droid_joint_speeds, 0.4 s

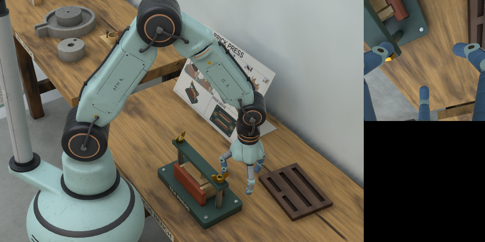R joints 54 24 118 7 36 18, 245 -348 966, -1 1 -100, 20 -98 -1, 95, tips 0 -57 147, 47 27 147, -47 27 147. Torso joints 314. Base. Camera -746 -792 2060, 64 43 -63, 55 -84 -1

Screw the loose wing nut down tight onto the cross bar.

[0.19, -0.02, 0.05, 0.01, -0.02, -0.20, 0.35, 0.000, 0.004, 0.000, 0.000, 0.000, 0.000, 0.000, 0.000, 0.000, 0.000, 0.000, 0.000, 0.000]
